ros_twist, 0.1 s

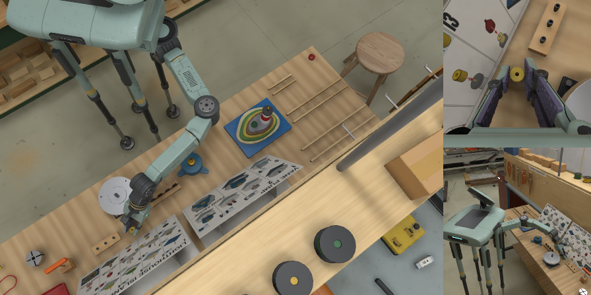R 249 -734 31, -20 -55 -81, -93 36 -1, 23. Base. Camera 594 -808 1412, -4 31 -95, 98 17 1

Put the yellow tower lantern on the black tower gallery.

twist: {linear: {x: 0.046, y: 0.051, z: 0.091}, angular: {x: -0.01, y: 0.00, z: 0.26}}
gripper: {position: 0.012}
cmd_vel: {linear: {x: 0.000, y: 0.000}, angular: {z: 0.00}}
